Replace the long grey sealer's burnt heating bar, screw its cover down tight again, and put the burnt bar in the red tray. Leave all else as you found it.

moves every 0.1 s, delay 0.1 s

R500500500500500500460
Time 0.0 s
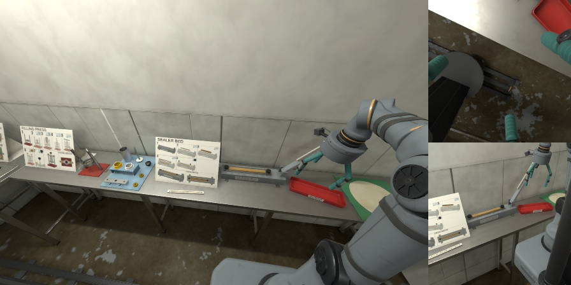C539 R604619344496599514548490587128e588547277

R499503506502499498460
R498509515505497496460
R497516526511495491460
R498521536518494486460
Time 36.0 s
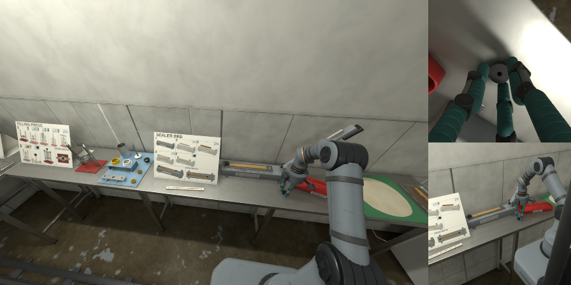C539 R606690368500600500477500403029e598577325

R500501500500500500519
hold
hold
hold
hold
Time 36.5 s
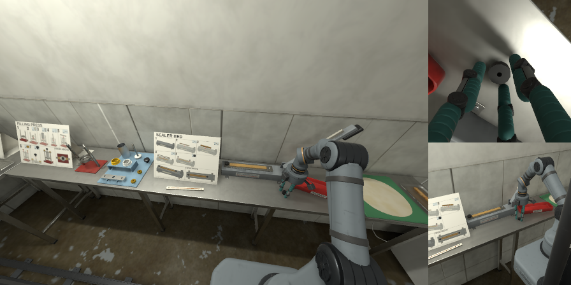C539 R606690368500600500477500403047e598577325

hold
R500498500
R500489500
R499478501
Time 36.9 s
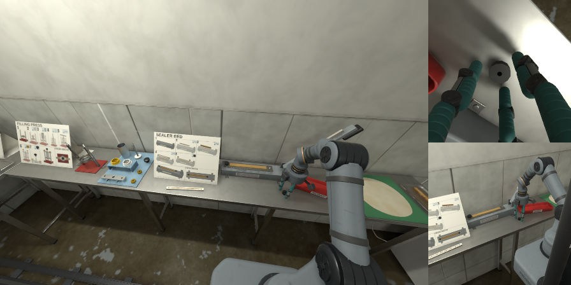C539 R606689368500600500477500403048e598576324

R494464504501504501500
R487455507504510504500
R474455514510519510500
R462460521515526517500
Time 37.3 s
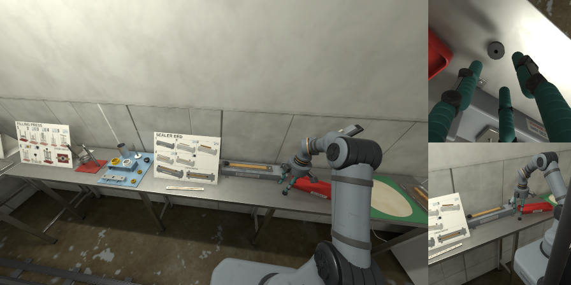C539 R602674370496600505467503406048e596569319

R453470526515532524500
R448480529513535528500
R446489530507536529500
R446494530501536529500e494509503
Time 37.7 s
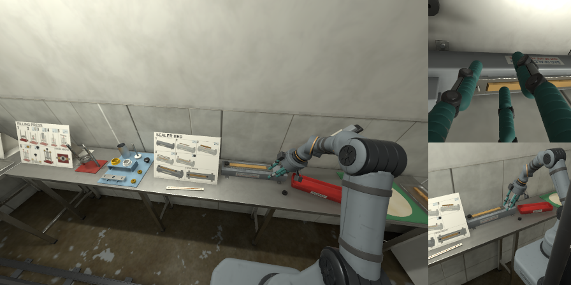C539 R579662382469589534421496438048e594563309

R446498530493535526500
R447500529487534523500
R446501528482532517500
R449501526478531511500
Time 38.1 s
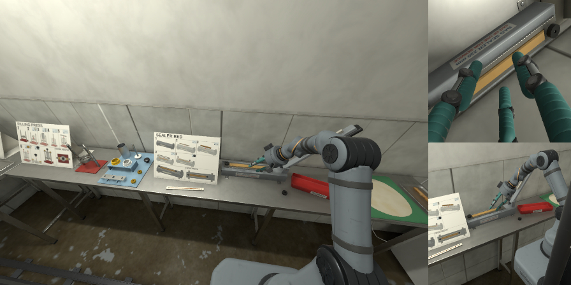C539 R556661394460584536409462487048e585566319

R453501524478530504500
R457502522478529500500
R459502521478529496500
R460502521478531493500
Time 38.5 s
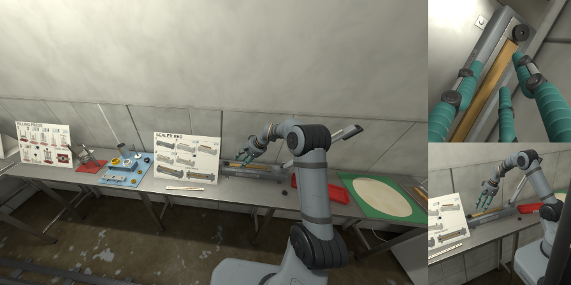C539 R537662403470593521415464539048e565567335

R462503520480530491500
R469504516486525491500
R479505512491518494500
R490507506496509497500
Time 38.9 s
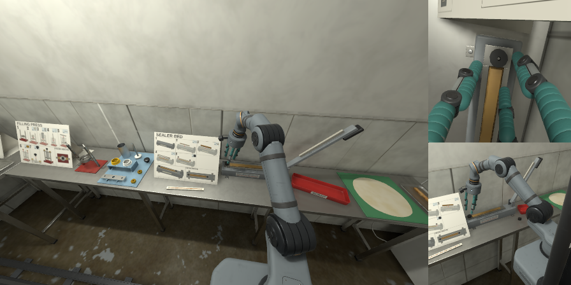C539 R523663409486599506434486574048e546578348

R497507503500503499500
R499504501
hold
hold
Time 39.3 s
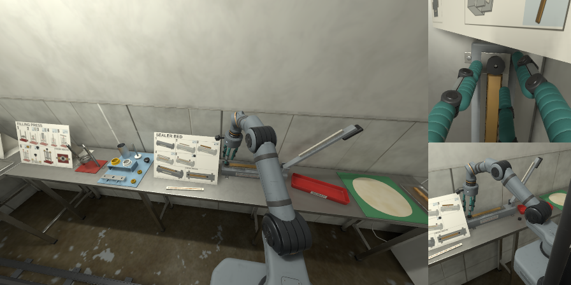C539 R522665410487599507436487575048e544580349

hold
R501509498499502500489
R500518496499504501500
R500519497
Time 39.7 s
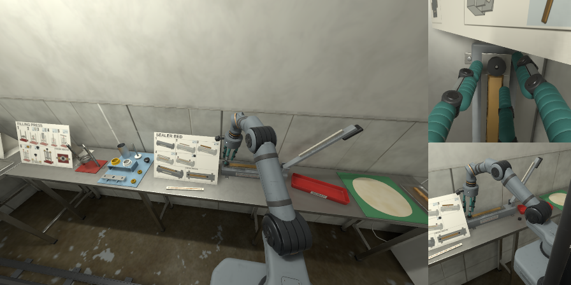C539 R522669409487599506438487577041e544580349

R500513499
R500506500
R499502500
hold
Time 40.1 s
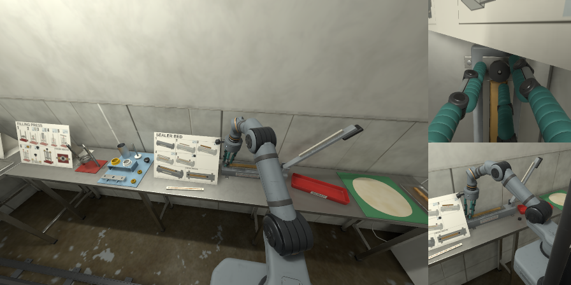C539 R522672409487599506439487578037e544581350

hold
R500500500501497499485
R500500500502489499500
R500500500504470498500
R501500500506452497500
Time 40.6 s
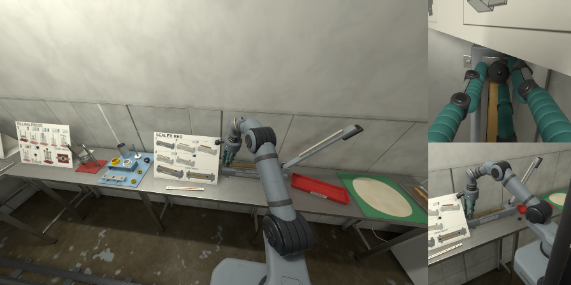C539 R522672409487599507429486569029e544581350

R500500500507443496500
R500500500508441496500
R500500500508440496493
R500500500508441496500
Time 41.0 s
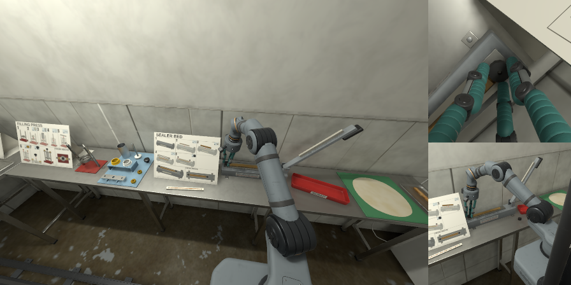C539 R522672409487599506401487492028e545582350

R500500500508441496500
R500500500508441496500
R500500500508441496500
R500500501507441495500
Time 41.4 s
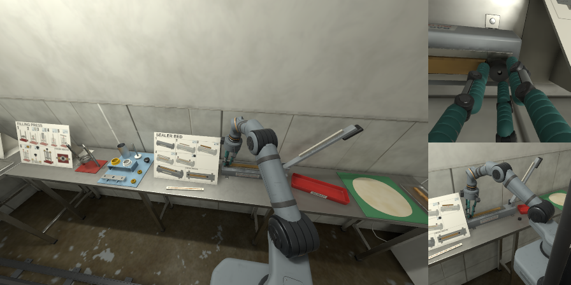C539 R522672409487599506435496424028e546583350

R500500501505440493500
R499500501503440491500
R499500501502441491500
R499500500501441492500
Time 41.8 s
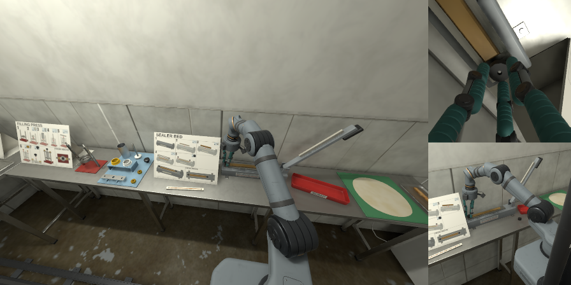C539 R522672409493600502529504404028e541587352

R500500500500440495500
R500500500500444497500
R500500500500465498500
hold
